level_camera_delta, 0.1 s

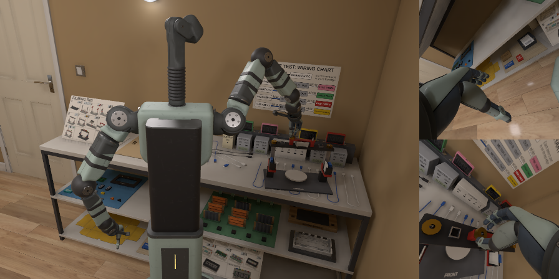R 444 572 1406, 0 100 1, 58 -1 81, 30, tips 13 18 104, 20 61 106, 6 60 105, -8 34 55. L -420 1092 1179, 2 100 1, 4 1 -100, 81, tips 13 10 103, 18 -89 104, 3 -90 105, -11 -90 102. Base. Camera 1620, 1 40 92, 100 -3 0

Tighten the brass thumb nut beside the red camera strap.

R503500500500440499501t500500500i500500500m500500500r500500500 L500500500500500500500t500500500 B500500500
